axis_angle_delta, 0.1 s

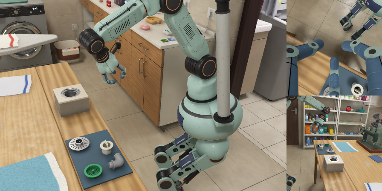R 363 114 270, -31 -49 -81, -42 84 -34, 35, tips 0 -30 147, 20 12 147, -20 12 147. Base. Camera 290 1215 831, -4 -86 -51, -100 3 3

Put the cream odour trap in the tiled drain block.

position: 0.1 2.2 -0.8; rotation: 0.30 -0.43 -0.85 9.4; gripper: 2.4; thumb: 0.0 0.3 -0.1; index: -0.6 -0.4 -0.2; middle: 0.6 -0.4 -0.2
